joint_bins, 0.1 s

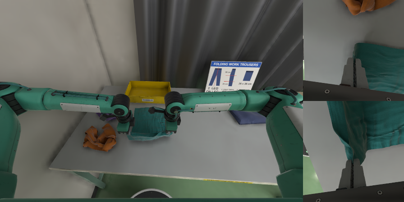R joints 87 34 -93 124 -95 87 3, 435 -90 144, 0 0 -100, 100 -5 0, 3. L joints 93 39 -103 125 85 -80 -7, 441 126 127, 0 0 -100, 100 -6 0, 3. Torso joints 633. Base. Head 0 42. Camera 139 0 631, 74 0 -67, 0 -100 0

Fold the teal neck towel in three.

127 128 127 128 127 128 128 4 128 128 128 128 128 128 128 7 128 128 128 128 128 128
